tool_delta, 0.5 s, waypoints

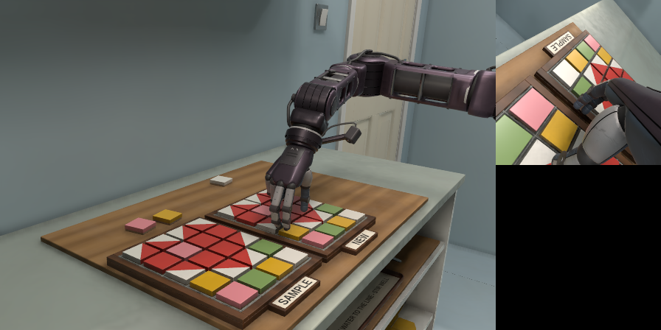R 91 300 753, 7 99 10, -57 12 -81, 60, tips 13 3 105, 20 75 106, 5 78 105, -8 34 54, -18 33 48. Base. Camera 360, 1 27 96, 100 -4 0

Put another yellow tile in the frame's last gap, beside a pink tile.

R455421463494500500499t500500500i500500500m500498501r500500501l500500501 B500500500
